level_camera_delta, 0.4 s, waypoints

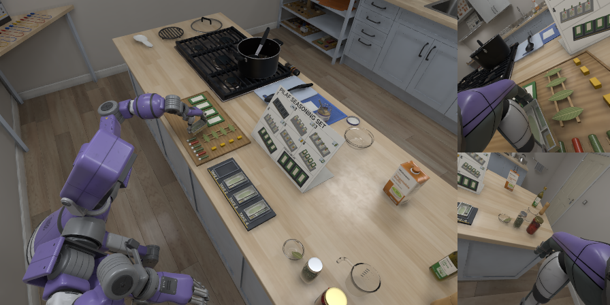R -125 783 194, 0 100 0, 100 0 0, 96, tips 15 -12 123, 21 106 124, 4 106 125, -13 107 122. L -165 978 1028, 2 100 -1, -70 1 -71, 91, tips 15 6 124, 21 -100 125, 4 -101 125, -13 -100 122. Base. Camera 1953, 0 75 66, 100 0 0

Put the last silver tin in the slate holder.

R500500500 L583499369498517497485t499479502i500513502m500504500r500503501 B500500500
